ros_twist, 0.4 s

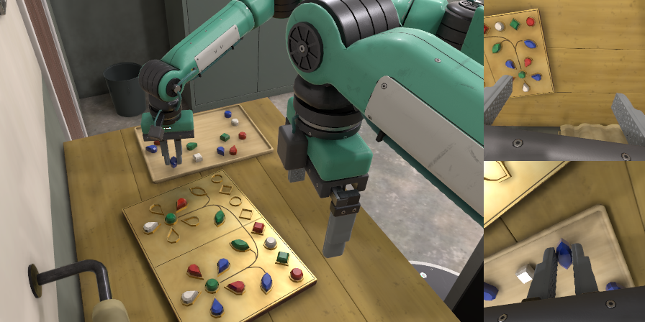R 686 -326 842, 0 0 -100, 99 -11 0, 17. L 537 127 1115, 0 0 -100, 0 100 0, 110. Camera 692 427 1465, -17 -74 -65, -97 22 0

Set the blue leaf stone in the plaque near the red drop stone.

right_twist: {linear: {x: -0.065, y: 0.146, z: 0.073}, angular: {x: 0.00, y: 0.00, z: 1.42}}
right_gripper: {position: 0.015}
left_twist: {linear: {x: 0.000, y: 0.000, z: 0.000}, angular: {x: 0.00, y: 0.00, z: 0.00}}
left_gripper: {position: 0.110}
